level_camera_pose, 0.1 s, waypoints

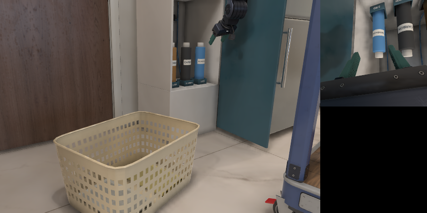R 309 8 1404, -19 64 75, -91 17 -38, 68. Camera 567, 0 26 97, 100 -1 0
R577502601481564575409517462068

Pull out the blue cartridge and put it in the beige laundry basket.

R575502611468565568410500457068
